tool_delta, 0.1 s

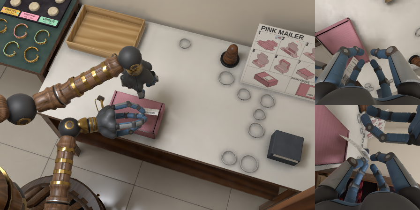R -80 1318 536, 95 21 24, 32 -70 -64, 15, tips 0 -10 180, 24 1 179, 0 25 179, -12 3 179. L -82 1321 684, 9 99 14, -11 -13 99, 33, tips 0 26 179, 27 0 179, 0 -26 179, -27 0 179. Base. Camera 2301, -1 91 41, 100 1 0

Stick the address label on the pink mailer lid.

R515472481493492508499t499502499i500500500m500500500r500499500 L492500502500499500500t500500500i500500500m500500500r500500500 B500500500
